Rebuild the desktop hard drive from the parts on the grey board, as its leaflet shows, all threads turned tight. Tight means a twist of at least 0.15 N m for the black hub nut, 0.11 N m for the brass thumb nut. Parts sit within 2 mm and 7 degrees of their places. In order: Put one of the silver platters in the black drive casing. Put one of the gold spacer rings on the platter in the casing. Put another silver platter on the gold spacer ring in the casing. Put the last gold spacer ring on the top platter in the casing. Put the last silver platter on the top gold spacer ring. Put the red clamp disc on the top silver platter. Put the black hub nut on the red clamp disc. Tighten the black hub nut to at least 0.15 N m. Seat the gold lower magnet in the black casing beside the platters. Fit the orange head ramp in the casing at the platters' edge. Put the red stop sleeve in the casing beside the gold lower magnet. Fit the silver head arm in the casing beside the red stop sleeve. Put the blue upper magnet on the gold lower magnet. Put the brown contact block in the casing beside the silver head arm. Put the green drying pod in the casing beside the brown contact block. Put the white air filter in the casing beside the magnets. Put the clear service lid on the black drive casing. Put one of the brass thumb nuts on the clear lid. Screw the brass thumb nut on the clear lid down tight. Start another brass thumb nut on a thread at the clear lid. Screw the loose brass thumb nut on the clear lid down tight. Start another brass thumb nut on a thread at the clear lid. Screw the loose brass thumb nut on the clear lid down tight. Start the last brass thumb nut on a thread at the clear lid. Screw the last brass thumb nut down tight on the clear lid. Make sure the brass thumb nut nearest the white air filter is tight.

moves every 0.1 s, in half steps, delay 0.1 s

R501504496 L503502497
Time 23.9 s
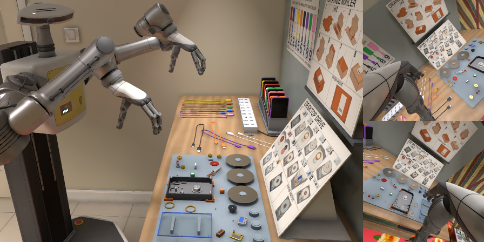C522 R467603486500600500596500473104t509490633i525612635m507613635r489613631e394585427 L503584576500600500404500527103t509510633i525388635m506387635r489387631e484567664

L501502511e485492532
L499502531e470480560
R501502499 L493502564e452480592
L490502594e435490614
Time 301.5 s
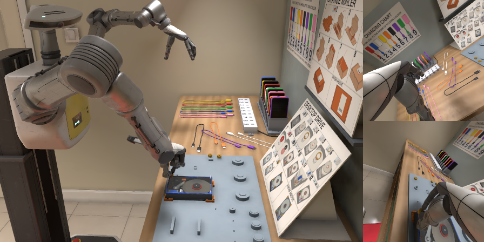C522 R489655502502600503555496583001t518539622i519562623m507548568r489546560e455545422 L496584638500600500400500509103t509510633i525388635m506387635r489387631e399547688

Rt500501500i500499500
R502504499500484500500t500499500i500501500
R503504500500452500500e484580445
R503502498501426502500t500499500i500502500
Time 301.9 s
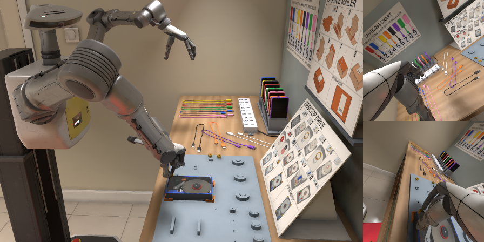C522 R489655503502600503549497587001t518538623i519563623m507548568r489546560e454546420 L496584639500600500400500509103t509510633i525388635m506387635r489387631e399547688

R505500494501406502500t500499500i500502500
R505500496501390502500t499495500i499505500m500499503r500499503
R504502502501378502500t499494500i499506500m500499506r500498506e565556544
R504502505501374502500m500498508r501497507
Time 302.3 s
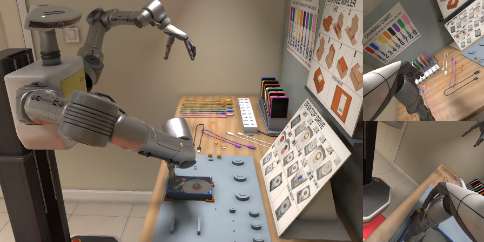C522 R489654502499600503481497598006t517535623i518567624m507548570r489546562e453569411 L496584638500600500400500509103t509510633i525388635m506387635r489387631e399547688

R502502503501374502500m500500507r500498507
R503502500500374503500m500500506r500499505
R502502499498374501500e580494610
R500502500498372501500
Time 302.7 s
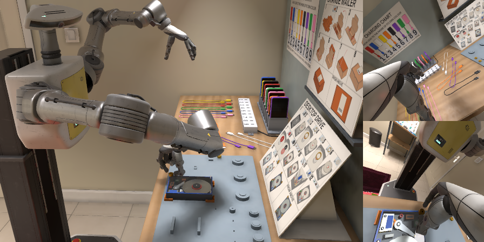C522 R489654503497600503412496547011t516531623i518571624m507547579r489543570e468575425 L497584638500600500400500509103t509510633i525388635m506387635r489387631e399546688

R501502502498374501500r500500501e563470620
R501502502497374500500
R500500497496374498500
R500500497497372500500e528462594
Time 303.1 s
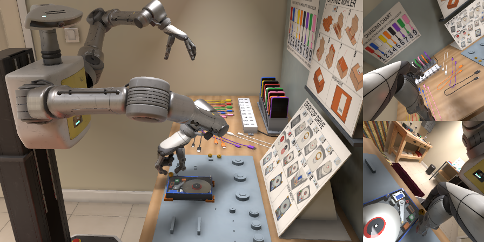C522 R489655503496600501404496472012t516531623i518571624m507547580r489543571e480571445 L497584639500600500400500509103t509510633i525388635m506387635r489387631e399546688

R500500497497372500500
R500502497497372500500
R502502496499374498500e502448553
R502502496499374498500
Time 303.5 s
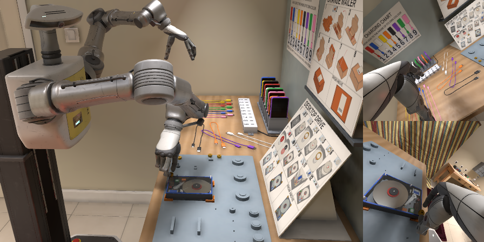C522 R488655502498600497472497404012t516531623i518571624m507547580r489543571e483564457 L496584639500600500400500509103t509510633i525388635m506387635r489387631e399547688

R502500496499372498500
R502500496499372498500
R502500496499372498500e480462473
R504502495500374500500
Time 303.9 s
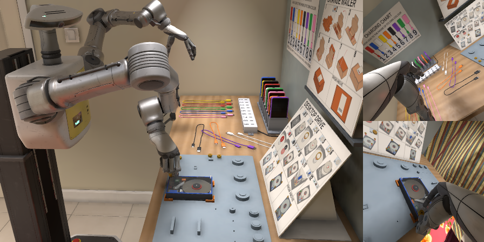C522 R488654502501600497548497412012t516531623i518571624m507547580r489543571e481554458 L496584639500600500400500509103t509510633i525388635m506387635r489387631e399547688

R504502495502376499500e458458437
R503502498502374499500
R502500499502372499500e434452419
R500502497501374502500e427468410
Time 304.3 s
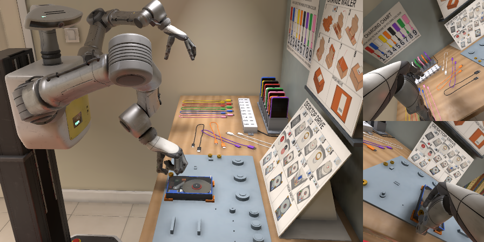C522 R489655502503600499600497493012t516531623i518571624m507547580r489543571e472546443 L496584638500600500400500509103t509510633i525388635m506387635r489387631e399547688

R502502496503400500500e438490421
R504502495504446499500
hold
hold
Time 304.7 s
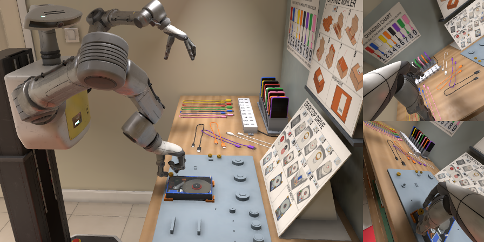C522 R489655502503600501588497547012t516531623i518571624m507547580r489543571e460543428 L496584638500600500400500509103t509510633i525388635m506387635r489387631e399547688

hold
Rt501504500i501496500
R502504496t501506500i501495500e506508501
Ri501495500e504512499
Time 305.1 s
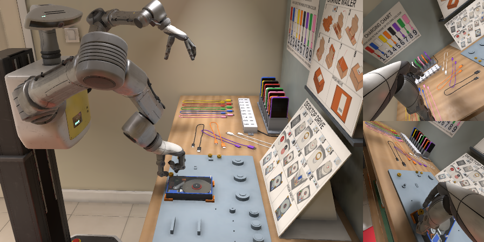C522 R489655502503600502588496548009t517533623i518569624m507547580r489543571e459543427 L496584639500600500400500509103t509510633i525388635m506387635r489387631e399547688

R502504499t501506500i500495500
R503504500500500500500t501506500i500495500
Rt500501500i500495500
Ri501495500
